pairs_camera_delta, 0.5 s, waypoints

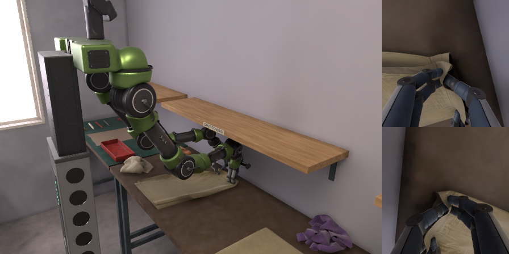R 228 286 1602, -6 93 37, -52 29 -81, 0, tips 0 0 143, 12 12 144, -12 11 146. L 165 251 1700, 1 97 26, 100 -2 4, 0, tips 0 2 144, 12 -12 144, -12 -8 148. Base. Camera 1607, 0 -94 -33

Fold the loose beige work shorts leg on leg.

R: position x=+2 y=+4 z=+3 rotation rx=-1.4 ry=-0.6 rz=+1.5 grip=+1 thumb thumb_x=+0 thumb_y=+18 thumb_z=-11 index index_x=+0 index_y=-10 index_z=-4 middle middle_x=+0 middle_y=-19 middle_z=-9 | L: position x=+3 y=+4 z=+3 rotation rx=-0.7 ry=-0.7 rz=+1.9 thumb thumb_x=+0 thumb_y=-20 thumb_z=-12 index index_x=+0 index_y=+10 index_z=-4 middle middle_x=+0 middle_y=+24 middle_z=-12
